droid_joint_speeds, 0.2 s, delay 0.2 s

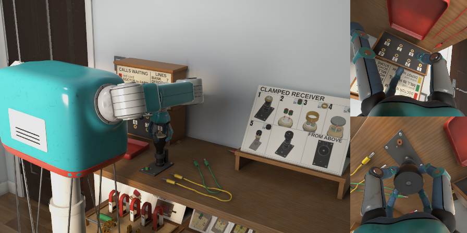R joints 84 20 -85 71 -90 76 -126, 489 -26 137, -1 1 -100, 98 21 -1, 55, tips 0 -34 123, 34 0 123, 0 34 123, -34 0 122. L joints 42 62 -49 130 -146 80 -127, 473 256 204, 66 -3 -75, -71 31 -64, 36, tips 0 25 123, 95 0 110, 0 -25 123, -95 0 110. Torso joints 578. Base. Camera -809 -1093 800, 76 57 -32, 61 -79 1

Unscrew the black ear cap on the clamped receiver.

[0.00, -0.01, 0.00, -0.01, 0.00, 0.00, 0.00, 0.49, 0.000, -0.018, 0.001, 0.018, 0.000, 0.001, 0.000, 0.018, 0.001, -0.019, 0.000, 0.001, 0.00, 0.00, 0.00, 0.00, 0.00, 0.00, 0.00, 0.71, 0.000, 0.000, 0.000, 0.000, 0.000, 0.000, 0.000, 0.000, 0.000, 0.000, 0.000, 0.000, 0.000, 0.000, 0.000, 0.00]
